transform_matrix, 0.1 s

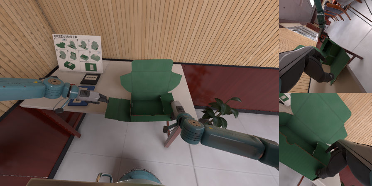R 461 -164 851, 37 0 -93, 93 -2 37, 46, tips 14 8 124, 15 93 125, 6 45 64. L 468 228 901, 34 -23 -91, 0 97 -24, 28, tips 15 -17 124, 16 -77 126, 7 -44 74. Base. Head 3 49. Camera 144 5 1359, 66 3 -75, 5 -100 0
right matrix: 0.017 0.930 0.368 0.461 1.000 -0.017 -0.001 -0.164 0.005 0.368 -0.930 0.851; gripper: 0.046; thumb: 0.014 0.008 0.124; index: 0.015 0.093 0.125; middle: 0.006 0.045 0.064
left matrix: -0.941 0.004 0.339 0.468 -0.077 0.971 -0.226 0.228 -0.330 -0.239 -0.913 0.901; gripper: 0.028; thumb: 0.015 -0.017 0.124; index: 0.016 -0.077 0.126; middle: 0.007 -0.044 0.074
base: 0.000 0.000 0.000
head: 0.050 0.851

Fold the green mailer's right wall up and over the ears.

right matrix: 0.023 0.945 0.328 0.462 1.000 -0.023 -0.004 -0.166 0.003 0.328 -0.945 0.839; gripper: 0.030; thumb: 0.015 0.013 0.124; index: 0.016 0.081 0.126
left matrix: -0.936 0.026 0.352 0.460 -0.078 0.957 -0.278 0.263 -0.344 -0.288 -0.894 0.873; thumb: 0.015 -0.017 0.125; middle: 0.006 -0.044 0.074
